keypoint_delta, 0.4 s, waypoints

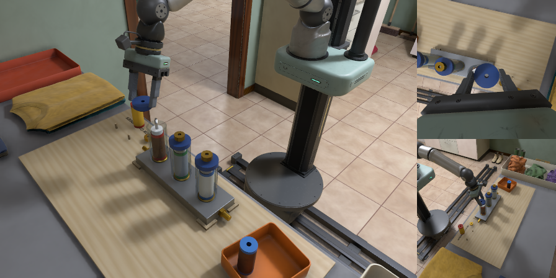R -167 458 731, -17 94 -30, -88 0 48, 56. Base. Camera 688, 1 63 78, 100 -1 0

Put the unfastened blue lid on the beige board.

R430635535459500505500500530 B500500500
